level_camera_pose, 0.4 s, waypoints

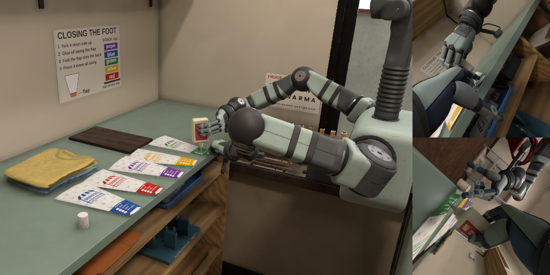R -1 452 1269, -93 26 -26, 27 -1 -96, 23, tips 12 18 105, 18 54 106, 3 53 106, -11 53 103. L 59 537 1220, -28 86 42, 47 51 -72, 60, tips 12 10 103, 12 -88 104, 5 -37 63, -9 -34 55. Base. Camera 1331, 2 35 94, 100 -4 0
R500613567407526474527499404023t500500500i500500500m500500500r500500500 L515634555472586542547551428060t500500500i500500500m500500500r500500500 B500500500

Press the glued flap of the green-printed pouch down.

R500613567407526474527499404008t502515497i500492498m501495498r500498499 L512635551472586542547551428060t500499500i500499499
